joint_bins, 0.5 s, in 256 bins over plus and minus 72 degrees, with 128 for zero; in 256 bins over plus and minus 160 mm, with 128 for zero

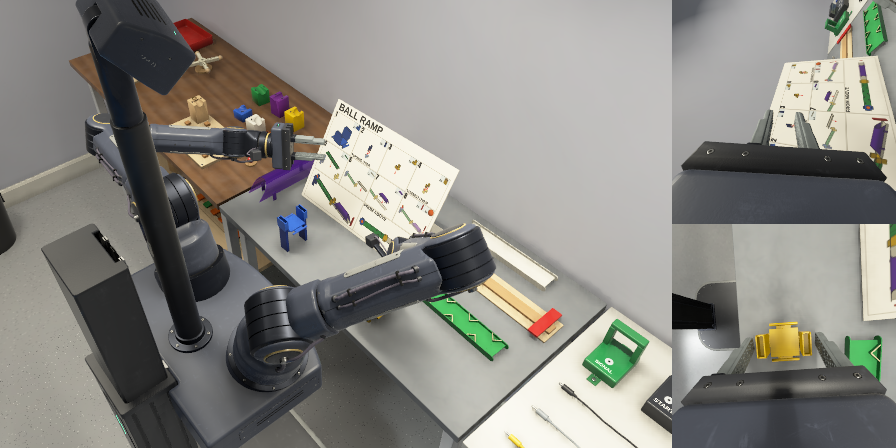R joints 27 49 30 118 -53 27 131, 386 -114 860, -2 36 -93, 100 4 0, 88. L joints 87 73 74 114 22 24 -19, 494 224 1044, 66 -75 1, -18 -18 -97, 30. Torso joints 576. Base. Camera -272 -768 2015, 45 55 -70, 77 -64 -1

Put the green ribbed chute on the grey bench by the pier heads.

144 124 145 115 142 149 107 181 128 128 128 128 128 128 128 71 128 128 128 128
